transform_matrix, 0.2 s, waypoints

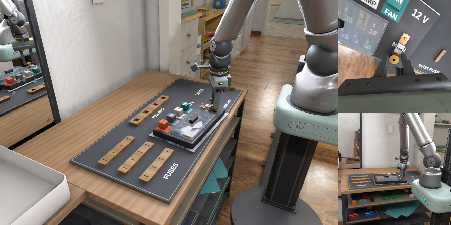R 102 -318 70, 0 -1 -100, -87 -49 0, 30. Base. Camera 948 -71 521, -77 -41 -49, -47 88 0
matrix: 0.486 -0.874 0.000 0.102 -0.874 -0.486 -0.005 -0.318 0.005 0.002 -1.000 0.070; gripper: 0.030
base: 0.000 0.000 0.000

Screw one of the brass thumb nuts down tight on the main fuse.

matrix: 0.825 -0.566 0.003 0.103 -0.566 -0.825 -0.005 -0.318 0.005 0.002 -1.000 0.071
